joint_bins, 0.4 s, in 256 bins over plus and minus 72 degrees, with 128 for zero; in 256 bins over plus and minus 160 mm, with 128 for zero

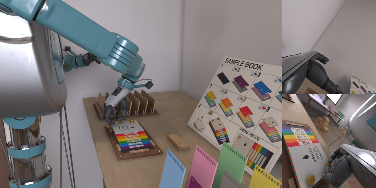R joints 61 1 -93 67 88 -101 -135, 315 -28 27, 0 0 -100, -91 -42 0, 4, tips 18 33 106, 19 59 107, 6 43 71. L joints -43 43 12 121 18 26 93, 347 293 241, 54 -84 -6, -80 -49 -34, 96, tips 15 12 123, 21 -106 124, 4 -106 125. Torso joints 418. Base. Camera 151 -943 384, 27 93 -25, 96 -28 -1

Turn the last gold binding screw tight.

116 155 148 151 133 163 197 1 128 129 128 128 126 128 128 128 125 128 128 128 128 128 128 128 255 128 128 128 128 128 128 128 128 128 127 128 128 128
